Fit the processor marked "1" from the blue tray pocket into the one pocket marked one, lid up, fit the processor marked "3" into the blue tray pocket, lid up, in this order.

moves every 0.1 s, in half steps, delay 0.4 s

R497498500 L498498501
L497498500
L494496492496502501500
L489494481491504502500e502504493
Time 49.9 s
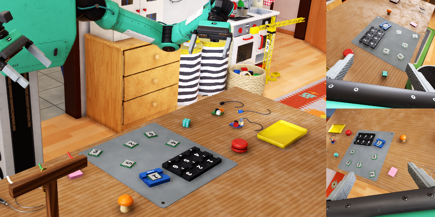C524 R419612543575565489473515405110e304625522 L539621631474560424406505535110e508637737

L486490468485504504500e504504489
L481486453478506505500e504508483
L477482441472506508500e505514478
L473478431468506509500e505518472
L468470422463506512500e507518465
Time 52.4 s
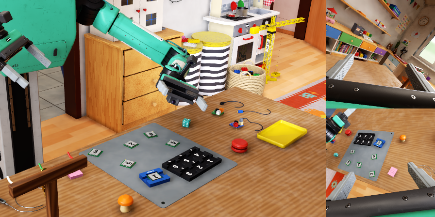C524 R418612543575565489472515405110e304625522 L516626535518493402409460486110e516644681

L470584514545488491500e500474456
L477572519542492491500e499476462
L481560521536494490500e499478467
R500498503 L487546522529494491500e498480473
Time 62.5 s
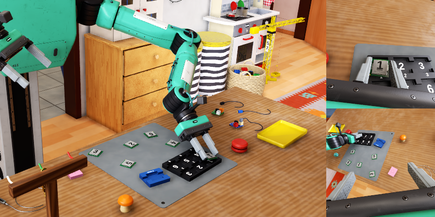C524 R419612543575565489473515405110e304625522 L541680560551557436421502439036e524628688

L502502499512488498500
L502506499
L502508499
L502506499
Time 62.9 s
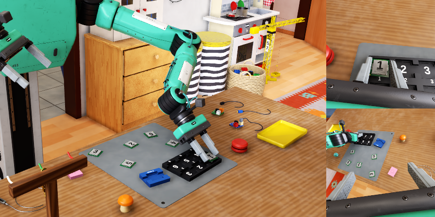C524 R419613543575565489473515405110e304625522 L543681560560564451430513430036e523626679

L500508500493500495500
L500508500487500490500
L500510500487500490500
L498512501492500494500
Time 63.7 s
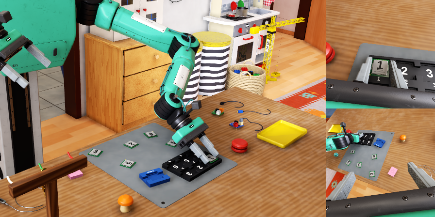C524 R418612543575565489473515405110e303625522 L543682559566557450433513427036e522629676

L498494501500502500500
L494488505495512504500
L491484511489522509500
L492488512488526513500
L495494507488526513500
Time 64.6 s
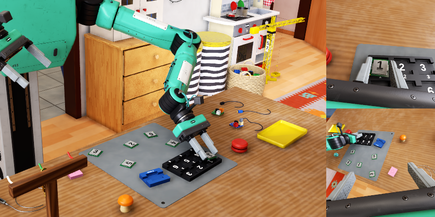C524 R418612543575565489473515405110e304625522 L541680560554556437423504437036e524627684

L500498500507494496500
L502500499515486496500
L502500496517482496500
L503500497517482496500
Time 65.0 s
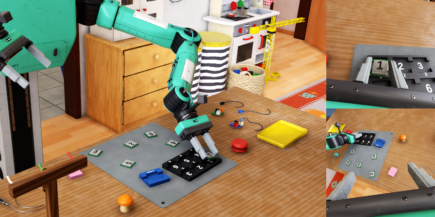C524 R419613543575565489473515405110e304625522 L541680560549556433420499441036e524627688

L503500497517484496500
L503502497517484496500
L503502497
L502506499504496499500
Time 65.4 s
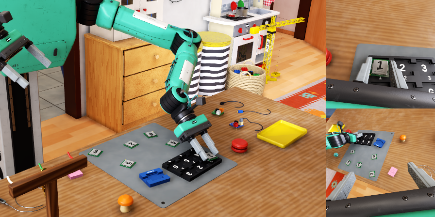C524 R419613543575565489473515405110e304625522 L542680560556560444426508434036e524626683

L500508500
L500508500499500498500
L500506500493500495500
L500508500488500492500
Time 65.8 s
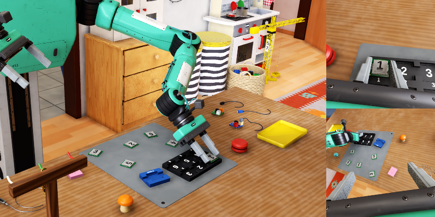C524 R418613543575565489473515405110e304625522 L543681559562564455432516429036e523626675

L500510500487500490500
L500512500491500492500
hold
L500512500500500500500
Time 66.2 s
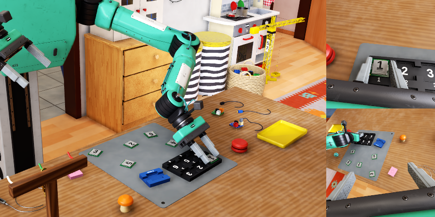C524 R418612543575565489473515405110e303625522 L543682559564560453433515428036e522627675

hold
hold
L500504500
L497496500
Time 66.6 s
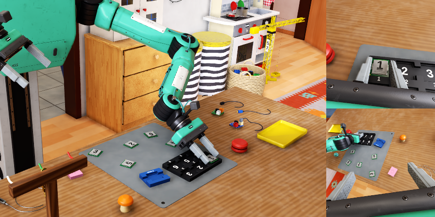C524 R418612543575565489473515405110e303625522 L543682559567554449433514427036e522629677

L499492498495500504500
L500492500488502507500
L500492503483502511500
L500494503485500510500
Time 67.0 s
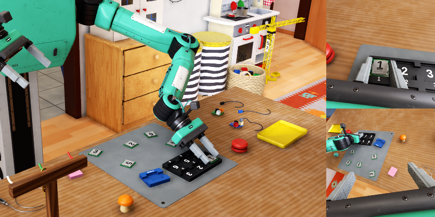C524 R418613543575565489473515405110e304625522 L543682559567554449433513427036e522630677

L500496500490500506500
hold
hold
hold
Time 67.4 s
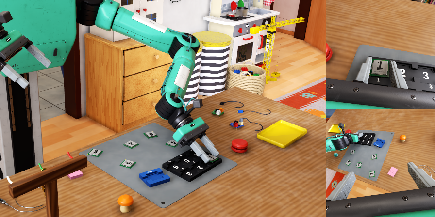C524 R418612543575565489473515405110e304625522 L543681559563554444433503426036e522630679

L500500503
L500502503
L501504504
L501504504
L500504503
hold
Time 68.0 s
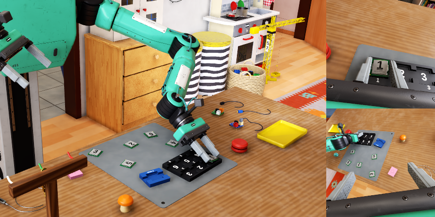C524 R418612543575565489473515405110e304625522 L543681559562553443432500426036e522630681

L498502501
hold
L498500501
hold
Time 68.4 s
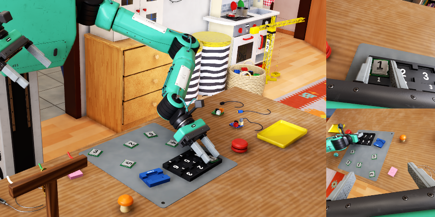C524 R418613543575565489473515405110e304625522 L543682559562553443432500426036e522631681

hold
L498500501500500500510
L498500501500500500508
hold
hold
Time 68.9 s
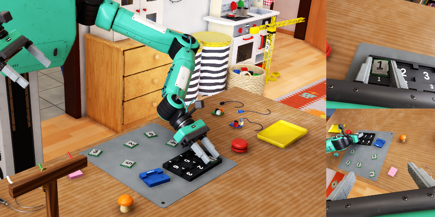C524 R418612543575565489473515405110e304625522 L543682559562553443432500426036e522631681

hold
hold
hold
hold
hold
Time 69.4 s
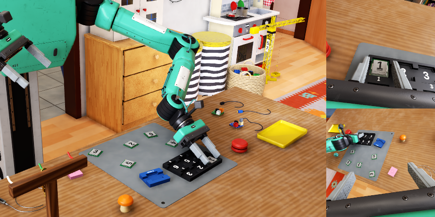C524 R418613543575565489473515405110e304625522 L543682559562553443432500426045e522631681

L500492503
L500482503
L498466501
L488458502
L464456504500504500500
L436460504500512500503e506482508
L413474505501522502500e506484513
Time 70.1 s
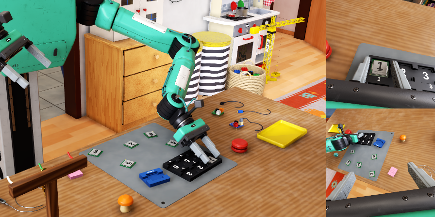C524 R419613543575565489473515405110e304625522 L543681559562553443432500426044e522630681

L401486507501532502503
L403494509503536500500
L410498508503536500503
L416498506501538502500
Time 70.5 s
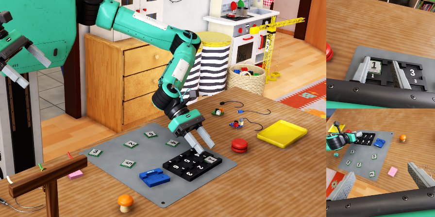C524 R418613543575565489473515405110e304625522 L536673560560553440430500429047e523627683

L419500506501538502503
L420498507500538500500
L421500506500538500500
L421500506501538502500
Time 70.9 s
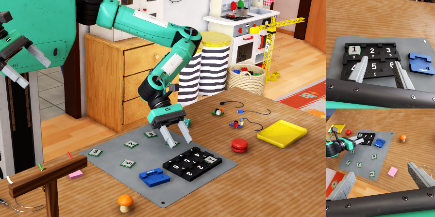C524 R418613543575565489473515405110e303625522 L516671561544555429415501448053e524625687

L423500508503538500505
L421498506503538500500
L420498507501536502500
L414498507501538502500
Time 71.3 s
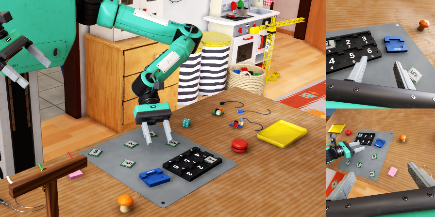C524 R418613543575565489473515405110e303625522 L500671563523555420404501473056e525623691

L410500508501538502500
L403500509501536502500
L397502511503532500500
L406506509503524500500
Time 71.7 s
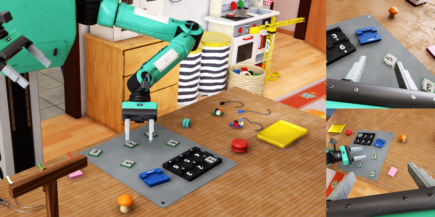C524 R418613543575565489473515405110e303625522 L483671564501556417400501500061e526620690

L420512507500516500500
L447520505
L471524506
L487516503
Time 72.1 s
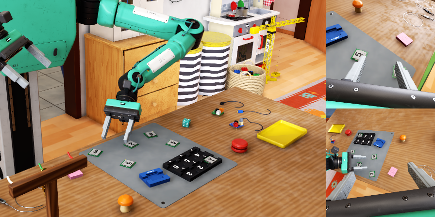C524 R418613543575565489473515405110e303625522 L463671566480557421403500525061e526617684

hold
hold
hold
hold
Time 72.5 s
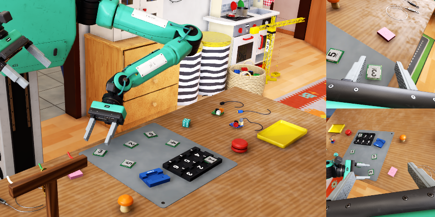C524 R418613543575565489473515405110e303625522 L451675567474557422405500532061e524622679

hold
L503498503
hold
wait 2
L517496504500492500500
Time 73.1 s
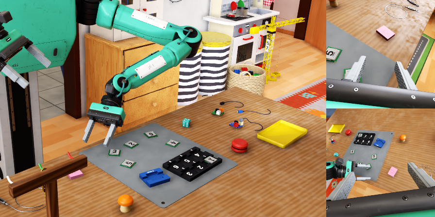C524 R418613543575565489473515405110e303625522 L451676567474557422405500532061e524623679

L535494504500480500500
L548494507500470500500
L550496507500466500500
L549502508500468500500
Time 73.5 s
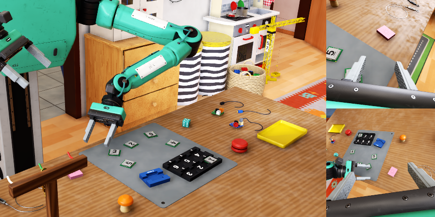C524 R418613543575565489473515405110e303625522 L451676567474557422405500531061e524623679

L542504506500474500500
L527502504
hold
hold
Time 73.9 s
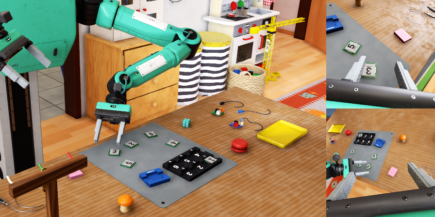C524 R418613543575565489473515405110e303625522 L461675568491558419401500510061e524626684

hold
hold
hold
L497498503
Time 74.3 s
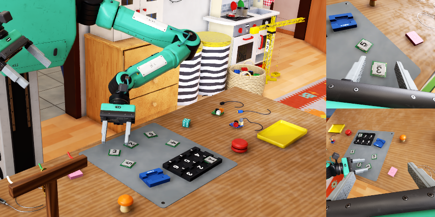C524 R418613543575565489473515405110e303625522 L466676568498558418400499502061e523628687

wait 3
L499506496500500500491
L499516493500500500488
L499522493
L499524496
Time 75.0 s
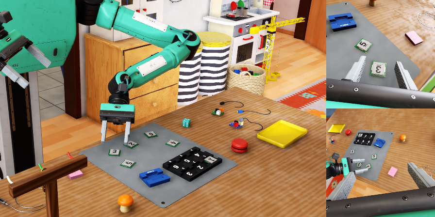C524 R418613543575565489473515405110e303625522 L466676569498558418400499502061e523628686

L499520498
L500516500
L498510501
L498508501
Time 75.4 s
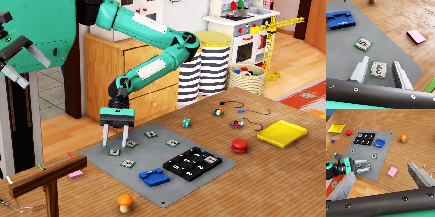C524 R418613543575565489473515405110e303625522 L466680567498558418400499502049e523630685

hold
L500504503500500500500
hold
L500504503500500500482
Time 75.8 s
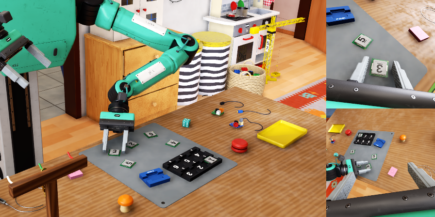C524 R418613543575565489473515405110e303625522 L466683567498558418400499502049e522632685

hold
hold
hold
hold
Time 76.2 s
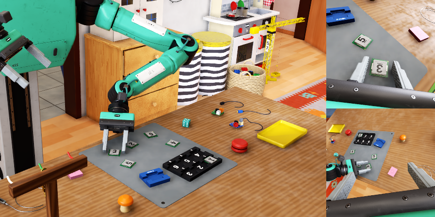C524 R418613543575565489473515405110e303625522 L466683567498557418400500502049e522633685

L500504503503500500493
hold
L500504503500500500504
L500504503500500500500
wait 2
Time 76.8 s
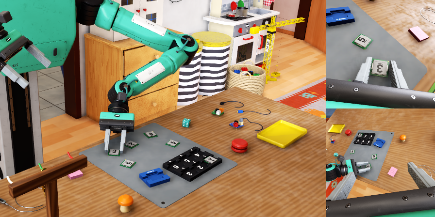C524 R418613543575565489473515405110e303625522 L466683567498557418400500502037e522633685

hold
L500496503
L501486502
L502470499
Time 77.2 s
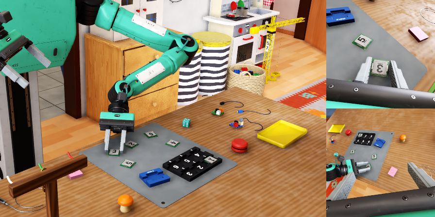C524 R418613543575565489473515405110e303625522 L466683567498557418400500502037e522633686

L505458496500498500500
L522454479500488500500
L542456460500478500500
L554468446500470500500
L557484444499464498500
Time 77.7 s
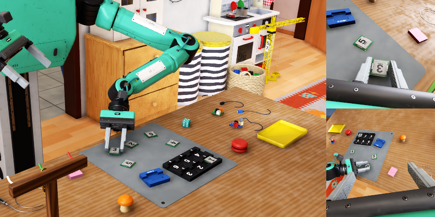C524 R419613543575565489473515405110e303625522 L466680567498557418400500502037e522631685

L557492444499462498500
L557496447499462498500
L559498445497462500500
L560500444497464500500
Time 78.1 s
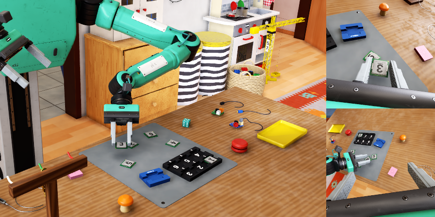C524 R418612543575565489473515405110e303625522 L473672559509558419401499489037e523628679

L559504445499470498500
L553512451499476498500
L535518468500486500500
L518522485
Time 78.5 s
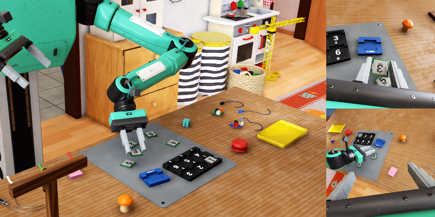C524 R418613543575565489473515405110e303625522 L486672547531557424407499462037e519632667

L506516495
hold
hold
hold
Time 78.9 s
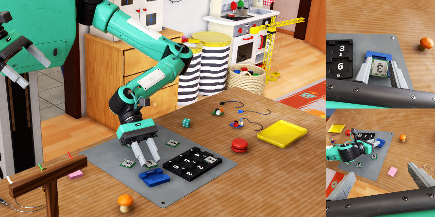C524 R418613543575565489473515405110e303625522 L496674536544557430415500447037e515634658

L505502496505500503500
L509506492511500507500
L511510488513500510500
L508512488513500510500
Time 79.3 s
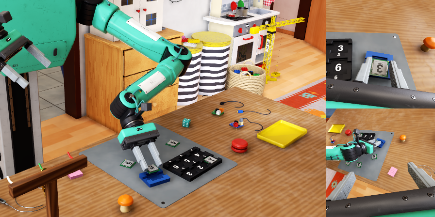C524 R418613543575565489473515405110e303625522 L497677535544557430415500447037e514635657

L506510492508500506500
L503508497
L500508500
L502508499
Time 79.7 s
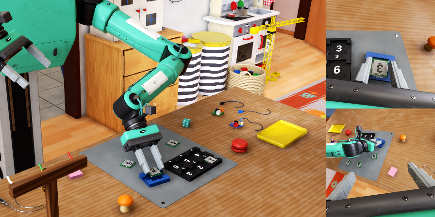C524 R418613543575565489473515405110e303625522 L499679533541564435415500447037e514633655

L501506502493500495500
L500502503487500490500
L498502504484500490500
L498502504488500492500
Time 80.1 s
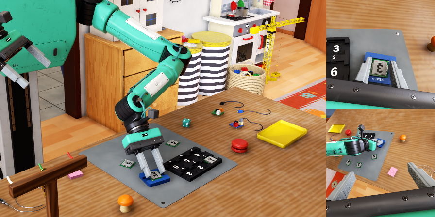C524 R418613543575565489473515405110e303625522 L500681532539567437415499447037e513633653

hold
hold
hold
L500498503500500500500
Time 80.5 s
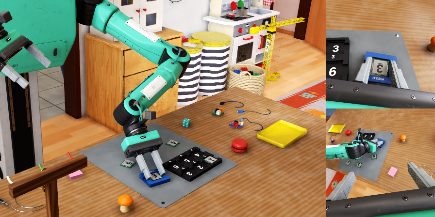C524 R418612543575565489473515405110e303625522 L500682532543558431415499447037e513636655

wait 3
L501498502500500500510
L500498500500500500507
hold
hold
L500496503
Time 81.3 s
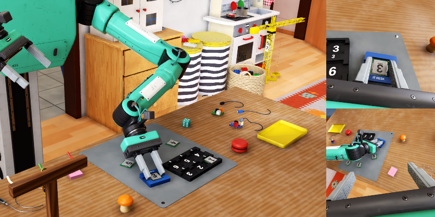C524 R418613543575565489473515405110e303625522 L499682532544557430416500446037e513637656

L498490504
L498482504
L500470503
L498460507501500502509
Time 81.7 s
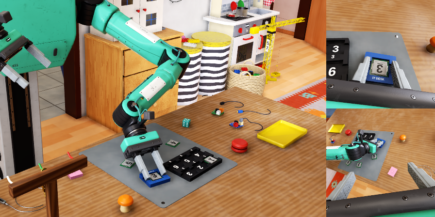C524 R418613543575565489473515405110e303625522 L500682532544557430416500446044e513637655

L492446515
L485438526500500500522
L477432538
L471436546500500500512
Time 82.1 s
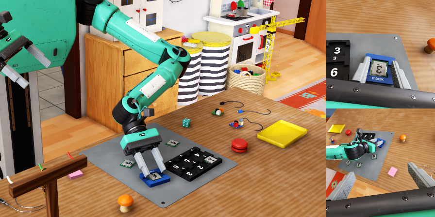C524 R418613543575565489473515405110e303625522 L499679532544557430415500447044e513635656

L471442546
L475452542
L479464534
L484474524
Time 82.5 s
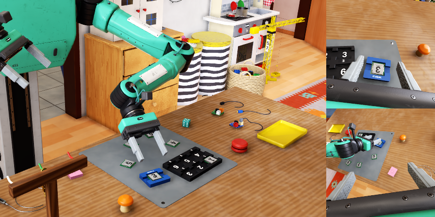C524 R418613543575565489473515405110e303625522 L497667537544557431415500447069e516630658

L490486513
hold
hold
hold
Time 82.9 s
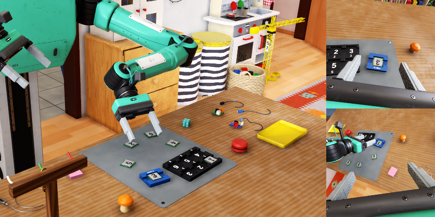C524 R418613543575565489473515405110e303625522 L491656546544557430415500447081e519626662

hold
hold
hold
hold
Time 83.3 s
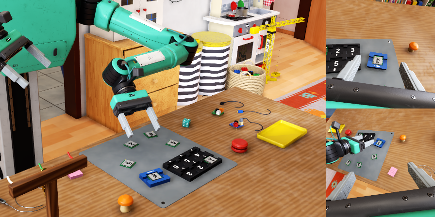C524 R418613543575565489473515405110e303625522 L490655547544557431415500447081e519626662

hold
hold
hold
hold
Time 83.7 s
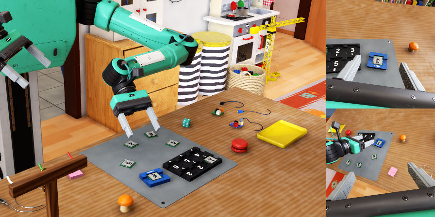C524 R418613543575565489473515405110e303625522 L490655547544557431415500447081e519626662

hold
